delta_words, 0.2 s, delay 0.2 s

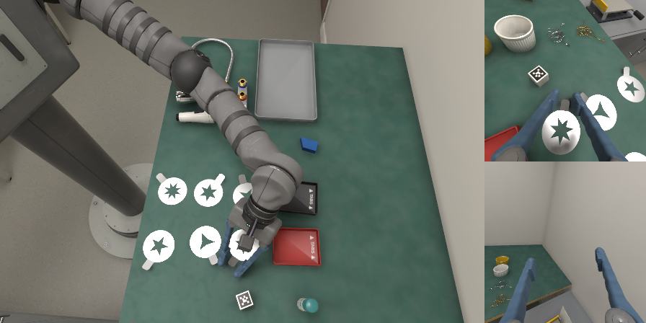R -492 276 -220, 77 7 -64, -56 -41 -72, 124. L -23 694 66, -36 77 -53, -83 0 56, 27. Camera 716, 0 91 42, 100 0 0

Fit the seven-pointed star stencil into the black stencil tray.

L down 2 close 16
